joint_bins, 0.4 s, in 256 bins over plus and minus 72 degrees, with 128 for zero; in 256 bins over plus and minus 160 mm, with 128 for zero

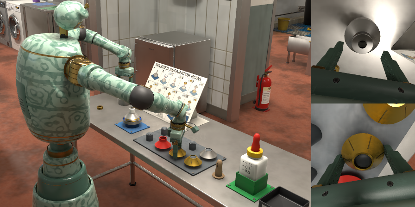R joints 84 70 -106 97 102 -73 -86, 431 -423 23, 1 1 -100, -70 -71 -1, 79. L joints 105 49 -117 96 116 -80 97, 501 291 107, 1 0 -100, 49 -87 0, 75. Torso joints 333. Base. Camera -401 -1679 873, 46 80 -38, 87 -49 1

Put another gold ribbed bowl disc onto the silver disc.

133 131 130 133 132 120 132 160 128 128 128 128 128 128 128 174 128 128 128 128
